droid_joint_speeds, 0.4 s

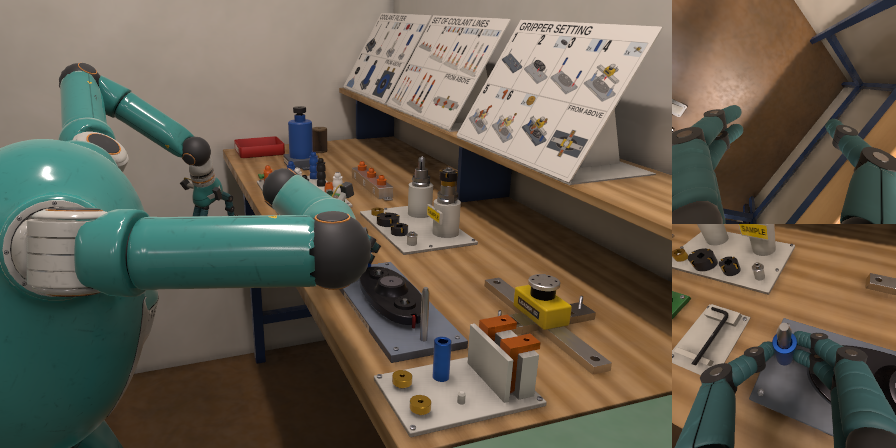R joints 103 47 -74 119 -138 77 -12, 548 14 960, 70 25 -67, 37 -93 3, 18, tips 0 -18 146, 12 17 146, -12 17 146. L joints 83 125 -91 131 -111 56 77, 324 533 856, 18 30 -94, 74 58 33, 94, tips 0 56 146, 12 -54 147, -12 -55 147. Torso joints 421. Base. Camera 178 -997 1417, 28 89 -35, 95 -30 -1

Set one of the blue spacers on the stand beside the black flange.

[0.12, 0.11, 0.11, 0.19, 0.20, 0.13, 0.02, 0.75, 0.000, -0.027, 0.000, 0.000, 0.026, 0.000, 0.000, 0.026, 0.000, 0.00, 0.00, 0.00, 0.00, 0.00, 0.00, 0.00, 0.25, 0.000, 0.000, 0.000, 0.000, 0.000, 0.000, 0.000, 0.000, 0.000, 0.000, 0.000, 0.000, 0.000]
